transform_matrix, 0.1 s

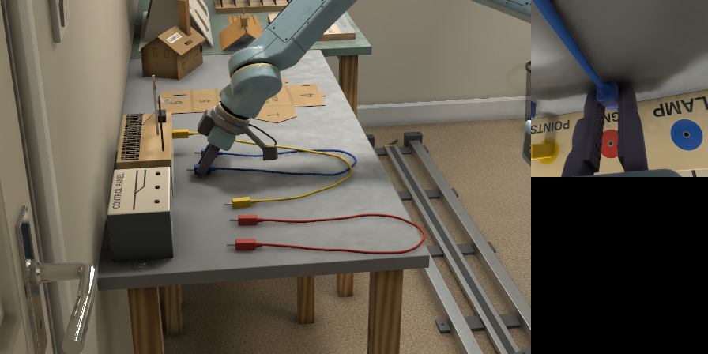R 781 -62 15, 50 -3 -87, 5 100 0, 13. Camera 788 1382 651, -7 -91 -42, -100 9 -2
matrix: -0.866 0.051 0.498 0.781 0.044 0.999 -0.026 -0.062 -0.498 -0.001 -0.867 0.015; gripper: 0.013

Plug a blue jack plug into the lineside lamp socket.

matrix: -0.866 0.052 0.498 0.781 0.044 0.999 -0.027 -0.061 -0.499 -0.001 -0.867 0.018; gripper: 0.000
